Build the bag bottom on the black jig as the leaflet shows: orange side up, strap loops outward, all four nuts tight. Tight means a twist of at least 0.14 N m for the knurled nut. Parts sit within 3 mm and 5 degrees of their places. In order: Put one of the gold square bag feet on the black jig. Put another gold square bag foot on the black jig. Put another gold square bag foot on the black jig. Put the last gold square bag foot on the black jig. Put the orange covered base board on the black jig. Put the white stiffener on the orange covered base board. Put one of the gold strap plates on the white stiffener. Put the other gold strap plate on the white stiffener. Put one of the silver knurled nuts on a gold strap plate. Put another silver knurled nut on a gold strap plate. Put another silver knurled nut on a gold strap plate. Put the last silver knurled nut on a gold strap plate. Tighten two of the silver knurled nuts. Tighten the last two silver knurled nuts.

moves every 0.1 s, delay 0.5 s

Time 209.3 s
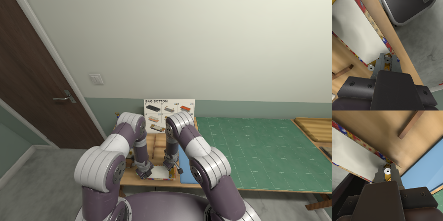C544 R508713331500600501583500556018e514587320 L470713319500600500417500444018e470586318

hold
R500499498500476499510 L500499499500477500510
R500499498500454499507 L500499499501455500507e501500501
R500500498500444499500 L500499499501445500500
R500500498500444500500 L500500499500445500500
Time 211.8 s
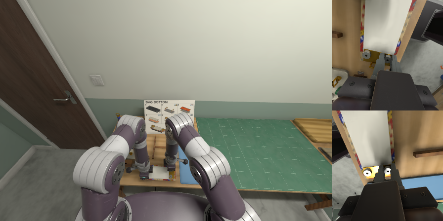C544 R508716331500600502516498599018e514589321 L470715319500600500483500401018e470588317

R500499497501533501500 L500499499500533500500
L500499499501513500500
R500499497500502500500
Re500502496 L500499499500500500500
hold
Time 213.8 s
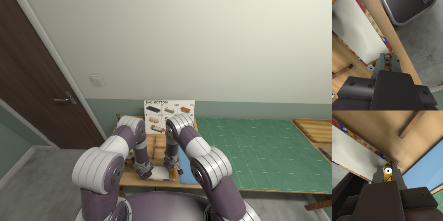C544 R508716331500600502552499585025e514590321 L470716319500600500447500415025e469589316

L500500499
hold
hold
hold
hold
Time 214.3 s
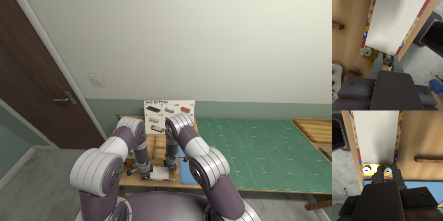C544 R508716331500600501475499597025e513589322 L470716320500600500523500403025e469588315

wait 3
R501500498500522500485 L500499499500522500484
R501500498500545500500 L500499499500544500500
R501499498501555501500 L501499499500554500500
R501499498501555501500 L501499499500555500500
R500499498500556501500 L500499499500556500500
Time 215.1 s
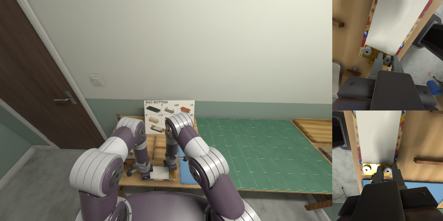C544 R508716331499600501476499597025e514589322 L470716319500600500523500403025e469589315

R500499498500556501500 L500499499500555500500
R500499498500555501500 L500499499500555500500
R500499498500551501500 L500499499500552500500
R500499498500532500500 L500499499500533500500
R500499497500512500500 L500499499500513500500
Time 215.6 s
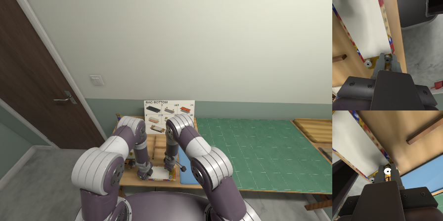C544 R508716331500600502562499578018e514590320 L470716319500600500438500422018e470589317

hold
hold
R500499499500500500500
hold
hold
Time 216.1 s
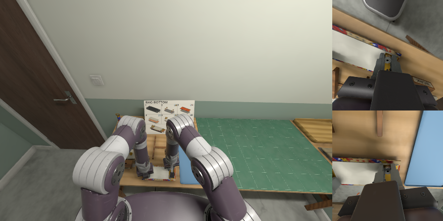C544 R508716331499600501598500519018e514590320 L470716319500600500402500480018e470589317

hold
R500499498501476500510 L500499499500477500510
R500499498501454499507 L500499499500455500507
R500499498500444499500 L500499499500445500500
R500499499500445499500 L500499499500445500500e499500498
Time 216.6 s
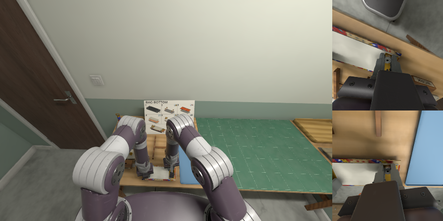C544 R508716331499600501598500519018e514590320 L470716319500600500402500480018e470589317

R501500499500445499500 L500499499500444500500
R500500500500445500500 L500499499500444500500
R500499499500445500500 L500499499500445500500
R500499499500448499500 L501499499500449500500
R501499500500467499500 L501499499500467500500
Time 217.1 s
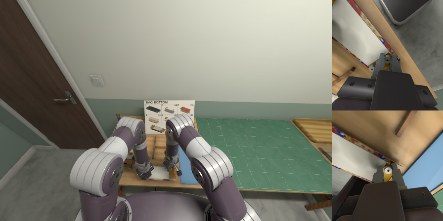C544 R508716331500600502561499579025e514590320 L470716320500600500439500421018e469589315

hold
hold
hold
R500499499 L500499499500500500500
R500499498501504500485 L500499499500504500485
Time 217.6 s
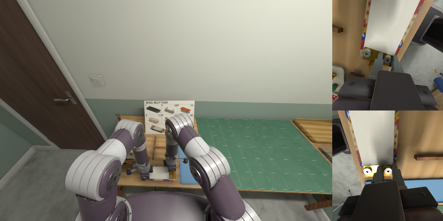C544 R508717331500600501477499597025e513590321 L470716319500600500522500403025e469590312

R500499498501522501500 L500499499500522500500e502499506
R501499499500543501500e502500497 L501499499500543500500e503499509
R501500499500554501500 L501499499500554500500e502500508
R501500498500556501500 L500499499500555500500e502500506
R500499498500556501500 L500499499500555500500
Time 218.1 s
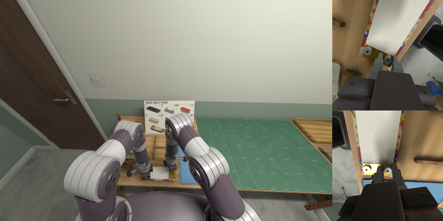C544 R508717331500600501478499598020e514590321 L470716319500600500522500402018e468589312

R500499498500555501500 L500499499500555500500e501500503
R500500498500555501500 L500499499501555500500
R500500498500551501500 L500499499501552500500e501500503
R500499497500533501500 L500499499500533500500
L500499499500513500500
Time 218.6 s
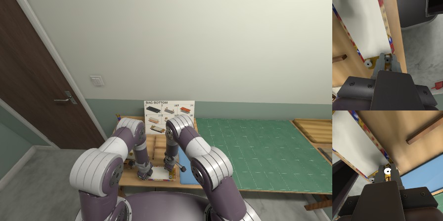C544 R508717331500600502563499578018e514590320 L470716319500600500438500422018e469589315

hold
hold
R500499499500500500500
hold
hold
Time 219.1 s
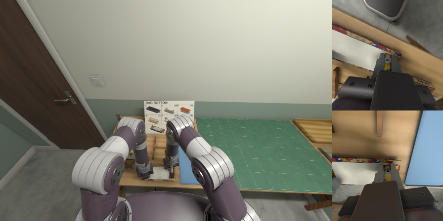C544 R508717331499600501598500519018e515591319 L470717319500600500402500480018e469590316

hold
R500499498500476500510 L500499499500478501510
R500499498500454499507 L500499499500456501507
R500500498500444499500 L500499499500445500500e499500495
R500500498500444500500 L500499499500445500500
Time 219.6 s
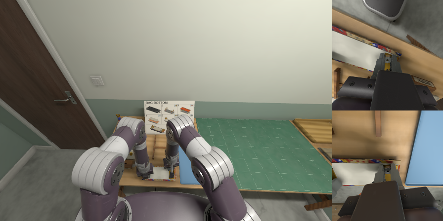C544 R508717331499600501598500518018e515591320 L470717319500600501402500480018e469590316

R500499498500444500500 L501499499500445500500e500500501
R501499499500445500500 L501499499500444500500e501500504
R501500500501445499500 L501499500500444500500
R501500500501448499500 L500500500501448500500
R500499499500467500500 L500499498501467500500
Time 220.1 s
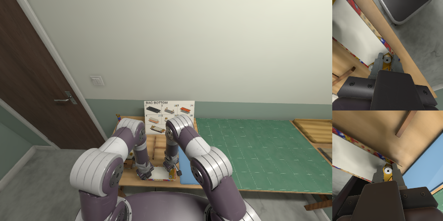C544 R508718331500600501561499579025e514591321 L470717320500600500438500421025e469590315

R500499499500488500500 Le500500501
L501499500
L501499500500500500500
hold
hold
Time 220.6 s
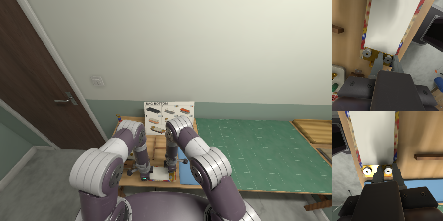C544 R508719331499600501477499597025e514592321 L470719319500600501522501402025e469592314

R501499499500523500485 L500500499500523500485
R501499499500545501500 L500500499500545500500
R501500499500555501500 L500499500500555500500
R501500498500556500500 L500499499500555500500e501500506
R500500498500556500500 L500499499500555500500
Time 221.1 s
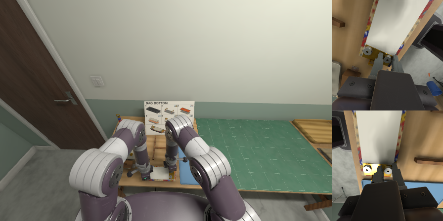C544 R508718331500600502476498597025e514592321 L470718319500600501524501403025e469591315

R500500498500553501500 L500499499500553500500
R500499498500540501500 L500499499500541500500e500500501
R500499498500526501500 L500499499500527500500
R500500498500519500500 L500499499500520500500
R500500498501518500500 L500499499500518500500
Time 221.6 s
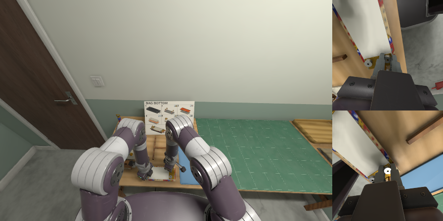C544 R508718331500600501563499578018e514592320 L470718319500600500438500422018e469591316

R500499497501518500500 L500499499500518500500
R500499498501517500500e501501495 L500499499500517500500e502500504
R500500498500510500500 L500499499501511500500
R500500498500503500500
hold
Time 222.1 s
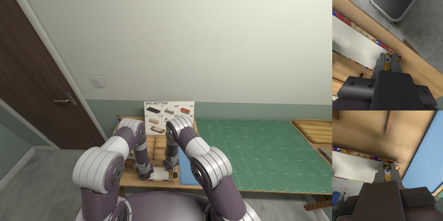C544 R508719331500600501594500535018e514592320 L470718319500600500406500465018e469591316

hold
R500499498500477500510 L500499499500478500510
R500499498500454499507 L500499499500456500507
R500500498500444499500 L500499499500445500500
R500500499500444500500 L500499499500444500500
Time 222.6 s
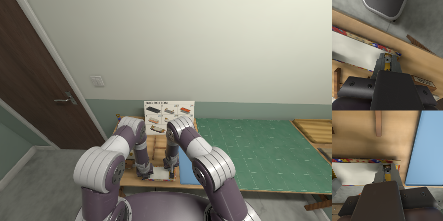C544 R508718331500600502598500519018e515592319 L470717319500600501402500481018e469590317

R500499499500445500500 L501499500500444500500
R501499499500445499500 L501499500500445500500
R501500499500445499500 L501499499500445500500
R500499499500448500500 L500499498500448500500
R500499499500467500500 L500500498500467500500
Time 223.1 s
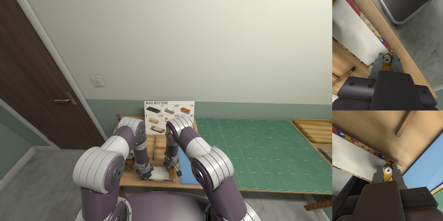C544 R508718331500600502561499579025e514591320 L470717319500600500438500421025e469590317

L500500499500488500500
hold
L501499500500500500500
hold
hold
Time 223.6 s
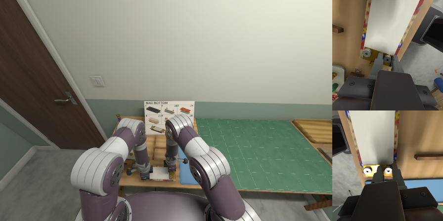C544 R508718331499600501477499597025e514591321 L470717319500600501522501402025e469590316

R501500499500522500485 L500499499500523500485e501500504
R501500499500544500500 L500499499500545500500
R501500499500555501500 L500499499500555500500
R501500498500556501500 L500499499500555500500e501500502
R500500498500556500500 L500499499500555501500
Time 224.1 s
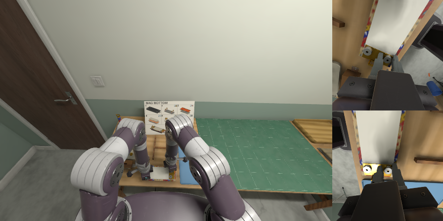C544 R508718331500600501477499597025e514591321 L470717319500600500523500403025e469590316

R500500498500555500500 L500499499500556500500
R500500498501555501500 L500499499500556500500e501500504
R500500497501552501500 L500499499500552500500
R500500497500533500500 L500499499500533500500
L500499499500513500500
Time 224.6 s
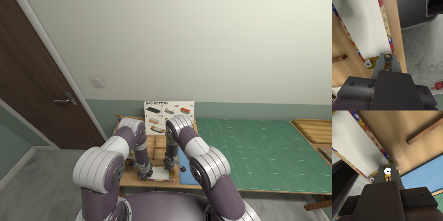C544 R508719331500600501563499578018e514592321 L470719319500600500437500422018e470591317

hold
hold
R500499499500500500500
hold
hold
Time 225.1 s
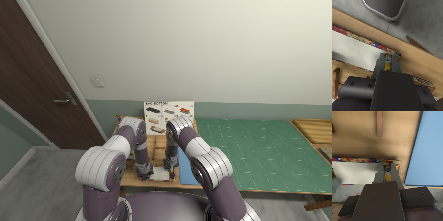C544 R508719331499600501598500520018e514592320 L470718319500600500402500481018e470591318

hold
R500499498501477500510 L500499499501478500510
R500499497501454499507 L500499499501455500507
R500500497500445499500 L500499499500445500500
R500500499500445499500 L500499499500445500500
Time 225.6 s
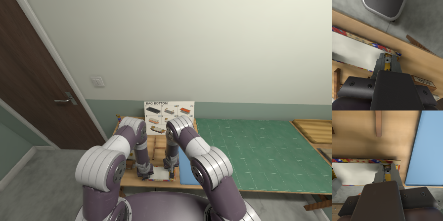C544 R508719331499600501598500519018e514592320 L470718319500600500402500481018e470591318

R501500500500444499500 L500499499500444500500e500500499
R500499500500445500500 L501499500500444500500
R500499500500445500500 L501500499500444500500
R500499499500449499500 L501500499500448500500
R501499499501468499500 L500499499500467500500
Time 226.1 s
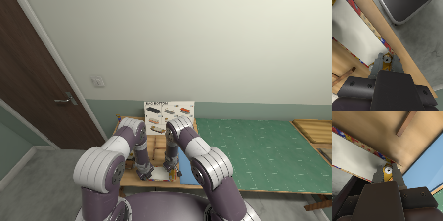C544 R508719331500600501561499579025e514592321 L470718319500600500438500421025e469591317

R500499499501488500500
L500499499500498500500
hold
hold
R501499499500523500485 L501499500500523500485e501500505
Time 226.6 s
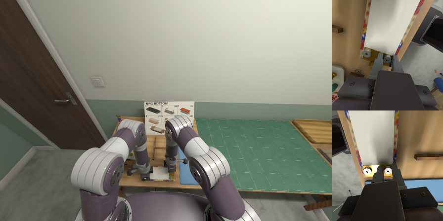C544 R508719331500600501478499597025e514593321 L470719319500600500522500402025e469592315

R501499499500545501500 L501499500500545500500
R501500498500555501500 L500499499500555500500
R501500498500556501500 L500499499500556500500
R501499498500555500500 L500499499500555500500
R500499498500555500500 L500499499500556500500
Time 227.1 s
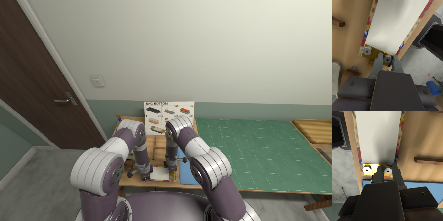C544 R508719331500600502488498599018e514593320 L470719319500600500512500401019e469592316

R500499497500555501500 L500499499501556500500
R500499497500552501500 L500499499501552500500
R500499499500493500500 L500499499500493500500
hold
hold
